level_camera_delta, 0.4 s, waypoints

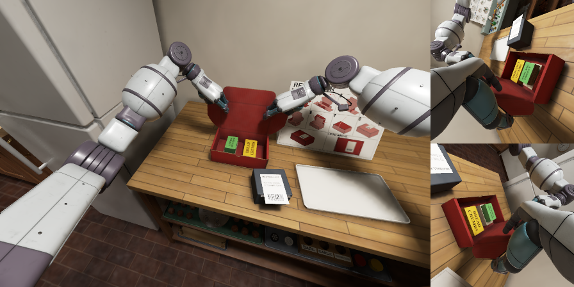R 253 403 576, -12 87 48, -98 -2 -21, 45, tips 21 14 153, 21 103 155, 9 54 93. L 15 400 637, 33 87 37, -77 2 64, 41, tips 21 -15 153, 21 -100 155, 8 -54 91. Base. Head -2 44. Camera 591, 0 70 71, 100 0 0

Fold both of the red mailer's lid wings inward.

R492500488502536501490t501508500i501492500m500500495 L501500486502464498500t500499500i500500500m500500502 B500500500
